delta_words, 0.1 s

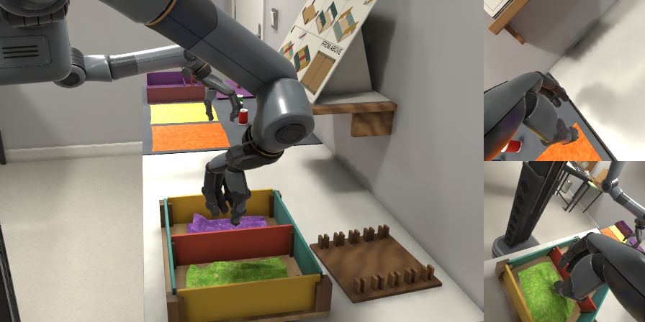R -24 402 744, -2 100 0, -65 -2 76, 25, tips 17 26 123, 25 68 124, 6 68 124, -14 68 121. L -62 482 1526, 0 100 -1, -100 0 1, 50, tips 17 -13 124, 27 -80 125, 6 -80 124, -16 -80 121. Base. Camera 1416, 0 38 92, 100 0 0

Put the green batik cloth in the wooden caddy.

R right 11 up 12 near 11 cw 18 open 1t500500500i500500501m500500500r500500500 L right 0t500499500i500500500m500500500r500500500 B500500500
